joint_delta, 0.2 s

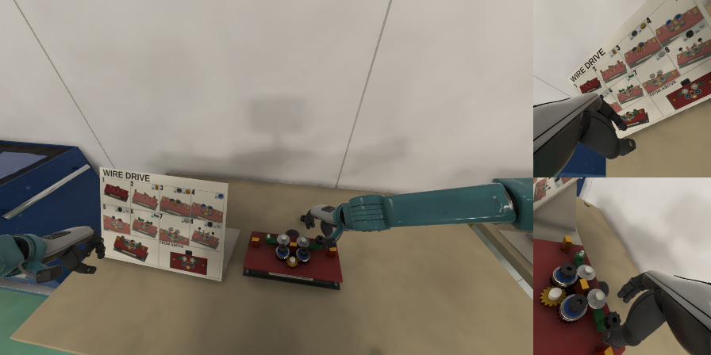R joints 97 53 -119 120 38 -49 75, 464 -201 112, 0 0 -100, 96 27 0, 60, tips 15 9 124, 24 84 125, 7 84 125. L joints 65 89 -76 128 51 -53 53, 411 371 163, 0 0 -100, -100 1 0, 9, tips 15 -29 125, 15 -64 125, 6 -44 74. Torso joints 379. Base. Camera 132 -9 599, 79 -9 -61, -11 -99 0

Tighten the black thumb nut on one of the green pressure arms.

R499493503487507504498499t500500500i500500500m500500500 L500500500500500500500501t500500500i500500500m500500500 B500500500
